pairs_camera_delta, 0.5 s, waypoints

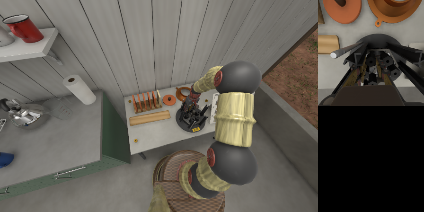R 259 33 955, -1 55 84, 96 -22 15, 31. Base. Camera 924, 0 -54 -84

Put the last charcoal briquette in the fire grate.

position x=+0 y=+0 z=+0 grip=+15 | base forward=+0 left=+0 turn_left=+0.0
